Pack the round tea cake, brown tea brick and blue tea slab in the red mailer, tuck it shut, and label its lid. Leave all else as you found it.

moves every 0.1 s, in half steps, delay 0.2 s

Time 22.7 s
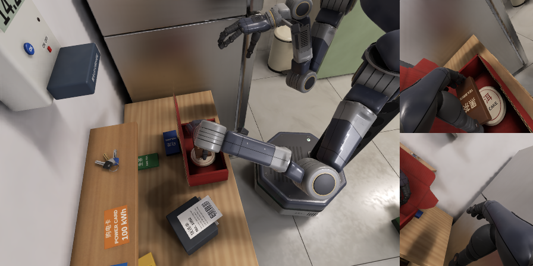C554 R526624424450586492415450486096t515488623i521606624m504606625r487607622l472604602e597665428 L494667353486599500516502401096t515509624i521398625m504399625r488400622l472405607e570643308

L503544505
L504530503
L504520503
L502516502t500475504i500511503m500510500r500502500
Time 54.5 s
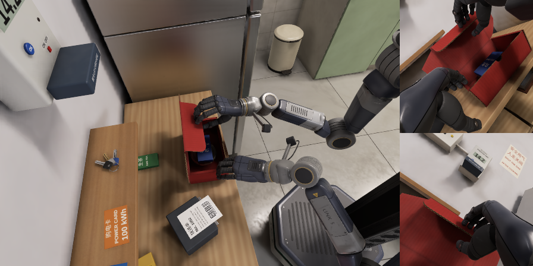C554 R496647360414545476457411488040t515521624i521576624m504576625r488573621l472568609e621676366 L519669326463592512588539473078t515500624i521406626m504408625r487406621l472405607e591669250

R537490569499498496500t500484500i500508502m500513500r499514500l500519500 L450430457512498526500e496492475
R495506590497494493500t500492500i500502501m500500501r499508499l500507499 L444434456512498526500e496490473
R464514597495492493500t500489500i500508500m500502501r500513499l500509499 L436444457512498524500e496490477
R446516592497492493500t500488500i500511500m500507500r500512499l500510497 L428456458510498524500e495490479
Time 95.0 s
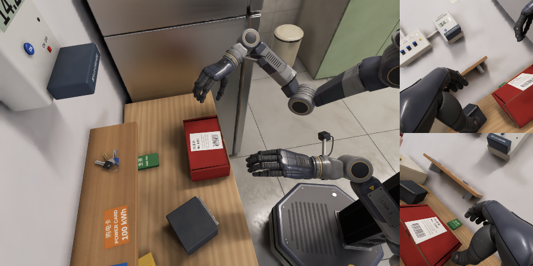C554 R502645387465584460435447446076t515501624i521592625m504592625r488592621l473590609e589659394 L536650320424564505564577496070t515496624i521411626m504411625r488411621l472409608e634676261

hold
hold
hold
hold
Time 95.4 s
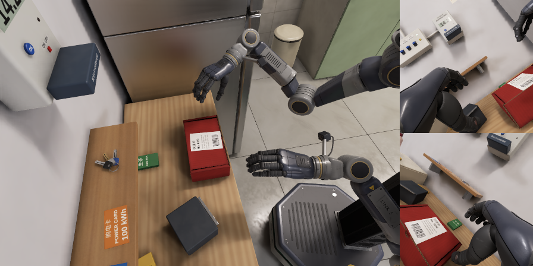C554 R502644386465584460435447446076t515501624i521592625m504592625r488592621l473590609e589659394 L536650320424564506564577496070t515496624i521411626m504411625r488411621l472409608e634676261

hold
hold
hold
hold
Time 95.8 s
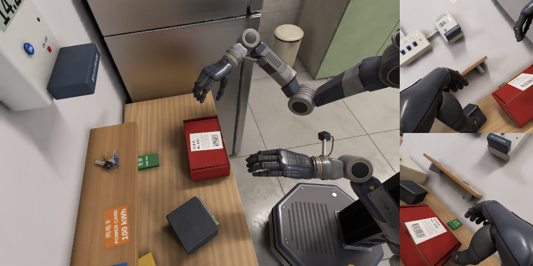C554 R502645386465584460435447446076t515501624i521592625m504592625r488592621l473590609e590659394 L536650320424564506564577496070t515496624i521411626m504411625r488411621l472409608e634676261

done
